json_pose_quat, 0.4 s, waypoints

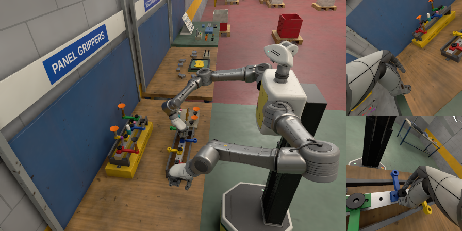R 581 4 115, 1 0 -100, -79 61 -1, 13, tips 15 29 134, 17 69 135, 7 48 68, -11 46 60. L 502 552 333, 0 0 -100, -98 20 0, 26, tips 14 -21 134, 16 -80 136, 7 -47 80, -11 -44 71. Base. Camera 379 1150 1134, 18 -79 -58, -98 -18 -5
{"right": {"position": [0.581, 0.004, 0.115], "rotation": [0.005, -0.440, 0.898, -0.001], "gripper": 0.013, "thumb": [0.015, 0.029, 0.134], "index": [0.017, 0.069, 0.135], "middle": [0.007, 0.048, 0.068], "ring": [-0.011, 0.046, 0.060]}, "left": {"position": [0.502, 0.552, 0.333], "rotation": [0.000, 0.632, -0.775, 0.000], "gripper": 0.026, "thumb": [0.014, -0.021, 0.134], "index": [0.016, -0.080, 0.136], "middle": [0.007, -0.047, 0.080], "ring": [-0.011, -0.044, 0.071]}, "base": [0.000, 0.000, 0.000]}

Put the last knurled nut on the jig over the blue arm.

{"right": {"position": [0.582, 0.003, 0.113], "rotation": [0.006, -0.169, 0.986, -0.004], "gripper": 0.000, "thumb": [0.016, 0.048, 0.129], "index": [0.020, 0.052, 0.130]}, "left": {"position": [0.502, 0.551, 0.333], "rotation": [-0.001, 0.632, -0.775, -0.001]}}
